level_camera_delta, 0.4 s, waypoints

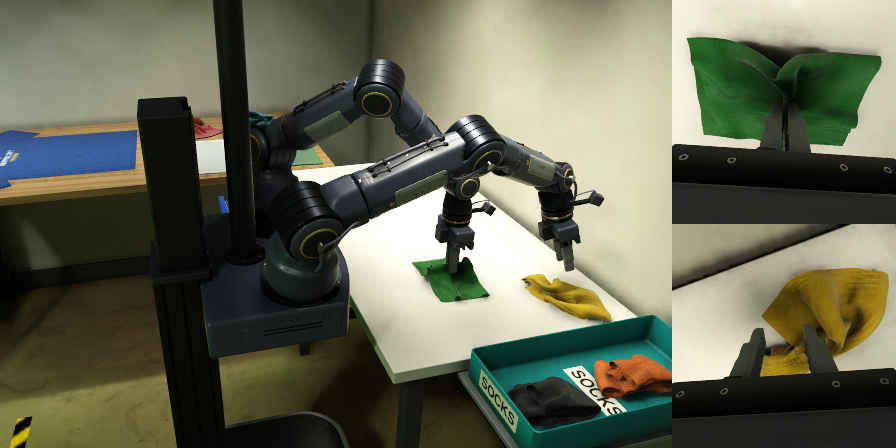R 547 688 1208, 30 96 1, 4 0 -100, 39. L 288 728 1246, 0 100 0, 26 0 -97, 3. Base. Camera 1568, 0 44 90, 100 -1 0

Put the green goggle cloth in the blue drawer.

L497444502500500500497 B500500500
